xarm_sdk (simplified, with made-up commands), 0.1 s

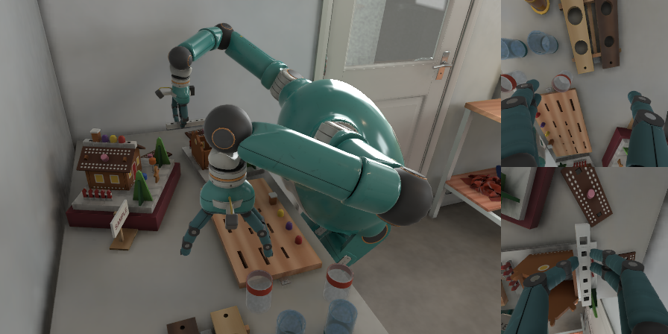R 468 -222 136, 6 -17 -98, 28 -94 18, 13, tips 0 -16 145, 12 15 146, -12 14 147. L 377 492 194, 1 0 -100, 100 -7 1, 126, tips 0 75 145, 12 -74 147, -12 -74 147. Base. Camera 424 981 652, -15 -85 -51, -99 16 3
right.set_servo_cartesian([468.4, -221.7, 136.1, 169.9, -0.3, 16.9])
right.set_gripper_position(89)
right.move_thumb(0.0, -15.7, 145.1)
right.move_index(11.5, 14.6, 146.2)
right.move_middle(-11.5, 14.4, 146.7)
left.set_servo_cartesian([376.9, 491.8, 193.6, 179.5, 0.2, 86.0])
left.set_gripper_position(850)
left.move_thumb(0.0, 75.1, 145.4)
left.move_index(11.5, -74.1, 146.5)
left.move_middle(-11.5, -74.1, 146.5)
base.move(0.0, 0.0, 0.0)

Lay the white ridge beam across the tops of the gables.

right.set_servo_cartesian([427.3, -194.5, 149.1, 170.1, 0.1, 17.4])
right.set_gripper_position(3)
right.move_thumb(0.0, -4.1, 140.6)
right.move_index(11.5, 5.6, 142.9)
right.move_middle(-11.5, 5.5, 143.0)
